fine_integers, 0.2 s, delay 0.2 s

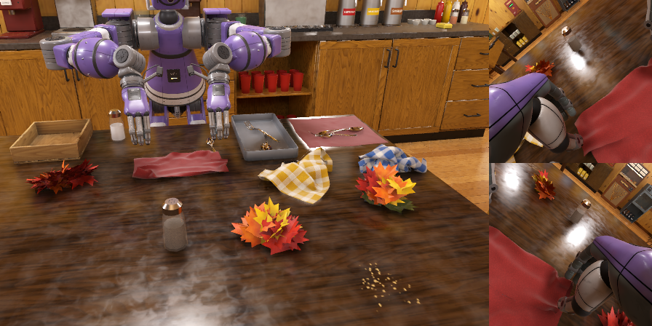R 640 -87 853, 1 0 -100, 99 10 1, 30, tips 15 24 125, 21 69 126, 4 70 126, -12 70 122. L 638 114 852, 1 0 -100, -100 8 -1, 31, tips 15 -24 125, 21 -69 125, 4 -70 125, -13 -71 122. Base. Camera 1669 21 1258, -89 15 -44, 17 99 0
64017,-8675,85278,21017,23284,147,3045,1484,2406,12459,2125,6928,12586,399,6974,12555,-1246,7031,12174,63833,11374,85249,-21276,22994,-112,3058,1456,-2387,12470,2078,-6921,12538,421,-6970,12501,-1286,-7063,12203,0,0,0

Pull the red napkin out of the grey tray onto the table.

62951,-7742,85291,19945,24210,152,2144,1534,3056,12359,2125,6428,12486,400,6630,12498,-1245,6636,12175,63836,11281,85164,-20176,23970,-216,1665,1464,-3280,12476,2077,-6205,12545,422,-6393,12504,-1287,-6245,12110,0,2,-2
